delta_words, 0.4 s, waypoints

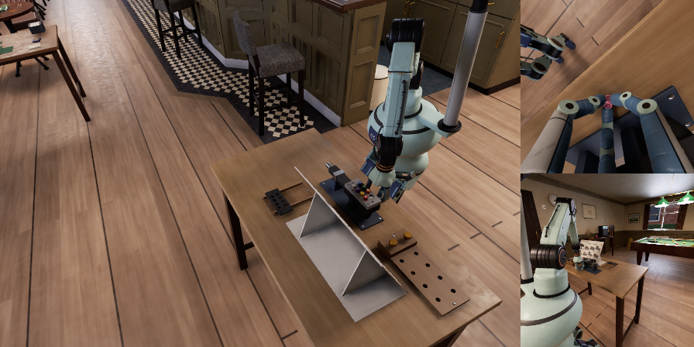R 379 983 908, 0 100 -1, -70 -1 -72, 9, tips 0 -11 147, 12 7 146, -12 7 146. Base. Camera 1003, -5 67 74, 100 8 0

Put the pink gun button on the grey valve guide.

R up 20 tipaway 0 close 9t500509495i489494494m512493493 B500500500
